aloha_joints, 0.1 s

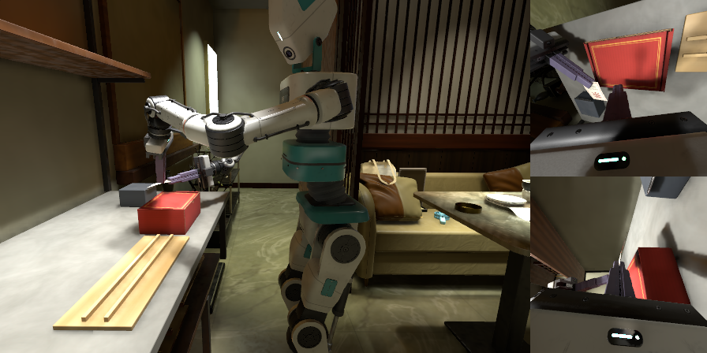R joints 60 51 -102 106 -66 -32 49, 555 -72 132, 77 63 -11, -15 2 -99, 0. L joints 71 23 -64 80 77 -82 48, 566 32 161, 14 -39 -91, 9 92 -38, 0. Torso joints 388. Base. Camera 303 1023 373, -9 -97 -21, -100 9 1
[1.243, 0.399, -1.109, 1.398, 1.347, -1.427, 0.830, 0.00, 1.043, 0.884, -1.775, 1.857, -1.155, -0.554, 0.852, 0.00, 0.388, 0.000, 0.000, 0.000]

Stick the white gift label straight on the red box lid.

[1.243, 0.399, -1.109, 1.399, 1.346, -1.427, 0.830, 0.01, 1.033, 0.793, -1.810, 1.927, -0.978, -0.667, 0.641, 0.04, 0.388, 0.000, 0.000, 0.000]
